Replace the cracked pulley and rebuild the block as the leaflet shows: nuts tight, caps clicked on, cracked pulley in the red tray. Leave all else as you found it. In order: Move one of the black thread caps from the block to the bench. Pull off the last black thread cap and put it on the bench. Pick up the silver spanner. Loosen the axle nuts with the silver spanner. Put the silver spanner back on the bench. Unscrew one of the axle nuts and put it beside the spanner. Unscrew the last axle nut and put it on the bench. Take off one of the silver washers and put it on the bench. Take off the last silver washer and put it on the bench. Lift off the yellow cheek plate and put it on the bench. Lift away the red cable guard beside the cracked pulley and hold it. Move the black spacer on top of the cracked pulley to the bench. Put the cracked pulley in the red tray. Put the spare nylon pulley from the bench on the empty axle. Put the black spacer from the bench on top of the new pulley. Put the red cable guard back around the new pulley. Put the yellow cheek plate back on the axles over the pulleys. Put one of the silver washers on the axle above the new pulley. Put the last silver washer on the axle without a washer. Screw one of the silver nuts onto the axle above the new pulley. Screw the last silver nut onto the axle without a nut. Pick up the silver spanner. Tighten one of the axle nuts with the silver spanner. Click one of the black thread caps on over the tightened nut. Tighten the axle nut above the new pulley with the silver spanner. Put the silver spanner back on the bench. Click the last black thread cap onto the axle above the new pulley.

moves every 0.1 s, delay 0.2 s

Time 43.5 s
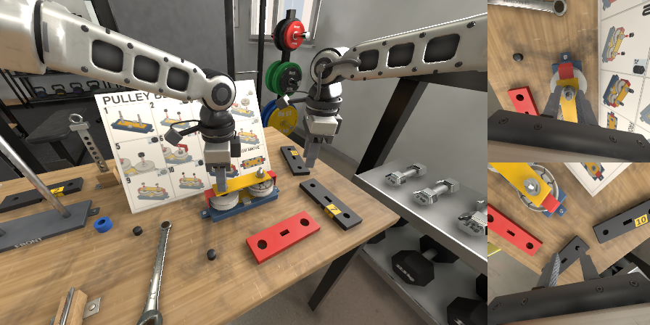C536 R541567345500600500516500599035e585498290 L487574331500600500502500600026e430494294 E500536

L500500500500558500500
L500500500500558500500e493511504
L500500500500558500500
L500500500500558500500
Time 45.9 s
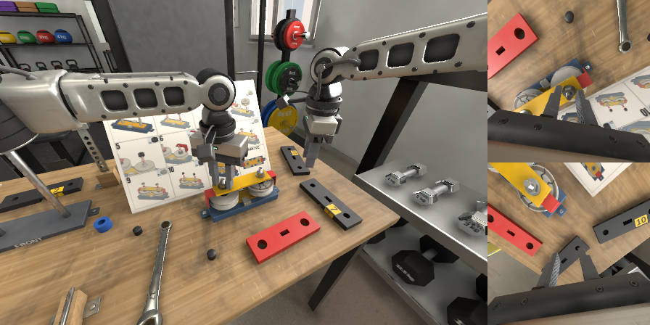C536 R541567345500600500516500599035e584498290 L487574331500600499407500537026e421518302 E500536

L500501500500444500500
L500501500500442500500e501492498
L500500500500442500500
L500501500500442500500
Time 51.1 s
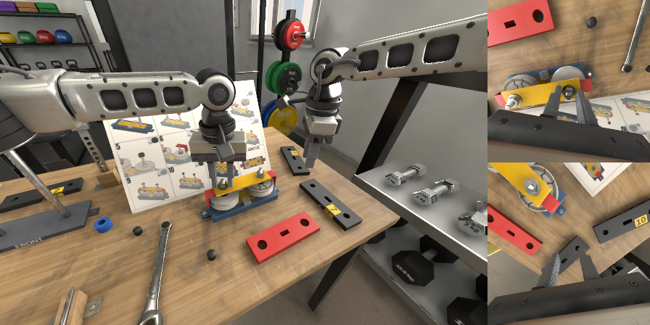C536 R541567345500600500516500599035e585498290 L487574331500600500400500509026e421518301 E500536

L500500500500479500500e501494499
L500500500500456500500
L500500500500446500500
L500500500500444500500e501494499
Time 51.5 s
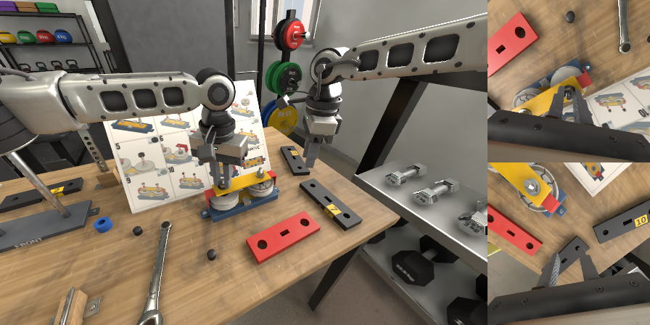C536 R541567345500600500516500599035e585498290 L487574331500600500403500525017e421518301 E500536

L500500500500445500500
L500500500500445500500e501492498
L500500500500445500500
L500500500500445500500
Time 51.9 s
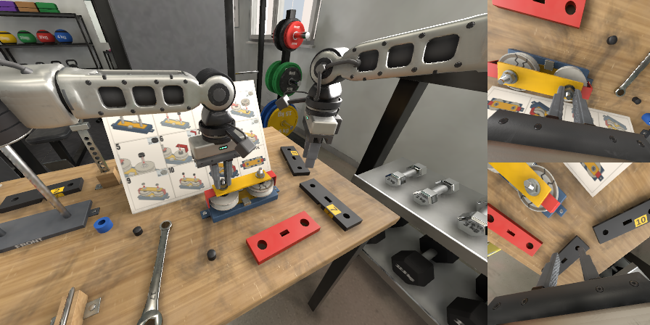C536 R541567345500600500516500599035e584498290 L487574331500600500416500446016e421516301 E500536

L500500500500445500500e502492498
L500500500500445500500
L500500500500444500500
L500500500500444500500e503491498
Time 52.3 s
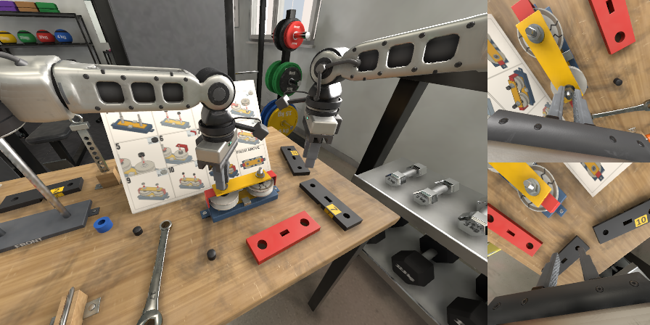C536 R541567345500600500516500599035e584498290 L487574331500600500493500400016e422512300 E500536

L500500500500445500500
L500500500500445500500e503490497
L500500500500445500500
L500500500500445500500e502489496
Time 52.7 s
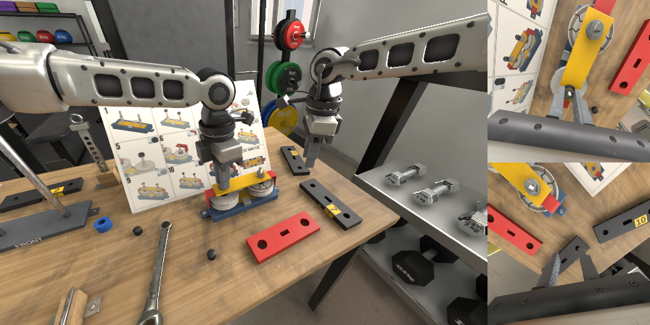C536 R541567346500600500516500599035e584498290 L487574331500600500562500421016e423509299 E500536

L500500500500445500500
L500500500500445500500
L500500500500445500500e505489496
L500500500500445500500
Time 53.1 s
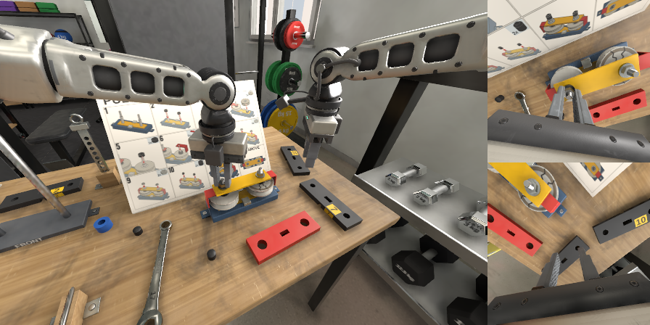C536 R541567345500600500516500599035e584498290 L487574331500600500600500492016e424505298 E500536

L500500500500445500500e506487495
L500500500500445500500
L500500500500445500500
L500500500500445500500e508487494
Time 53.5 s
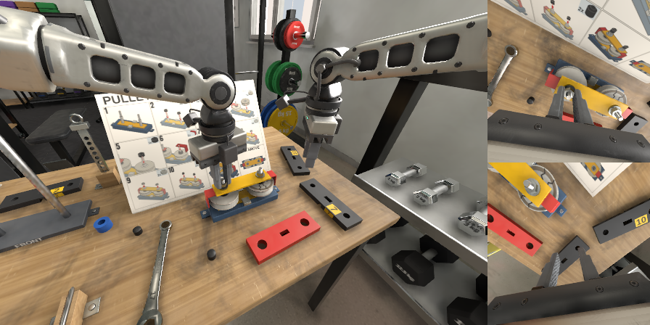C536 R541567345500600500516500599035e585498290 L487574331500600500573500569016e427500296 E500536

L500500500500445500500
L500500500500448500500
L500500500500468500500
L500500500500493501510
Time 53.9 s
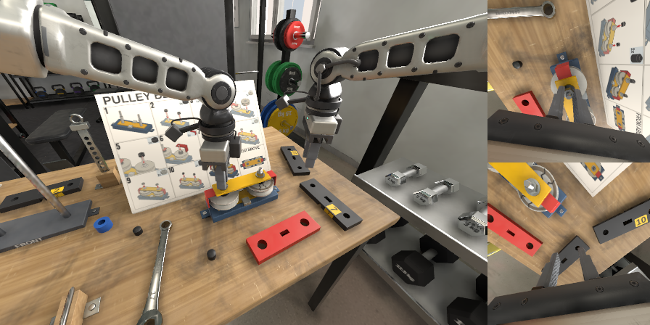C536 R541567345500600500516500599035e584498290 L487574331500600500499500600016e430495294 E500536

L500500500500522500500e498503502
L500500500500546500500
L499500500500556500500
L500500501500558500500e492513505
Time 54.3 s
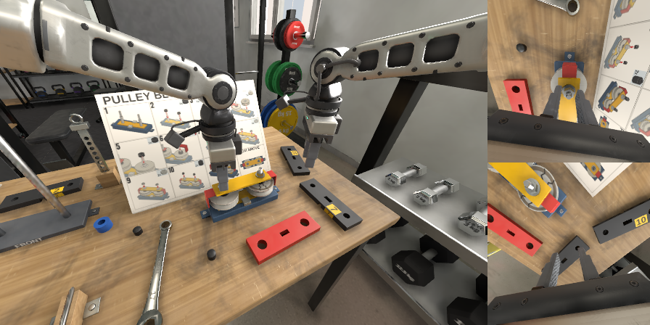C536 R541567345500600500516500599035e584498290 L487574331500600500485500599026e431494293 E500536

L500500501500558500500
L500500500500558500500e493512505
L500500500500558500500
L500500500500558500500e495510504
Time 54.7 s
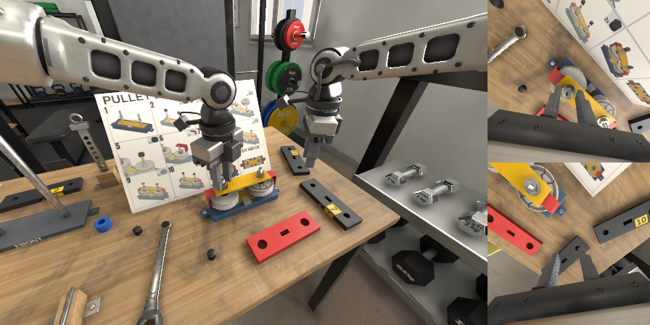C536 R541567345500600500516500599035e584498290 L487573331500600500565500576026e427499296 E500536

L500501500500557500500
L500500500500557500500
L500500500500558500500e497510503
L500500500500558500500
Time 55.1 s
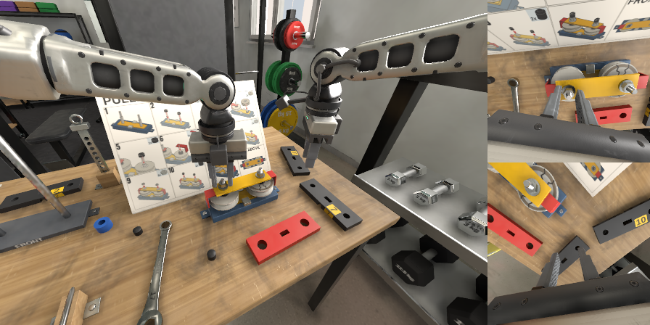C536 R541567345500600500516500599035e585498290 L487574331500600500600500500026e424505298 E500536

L500500500500558500500e498508503
L500500500500558500500
L500500500500558500500
L500501500500558501500e499508502
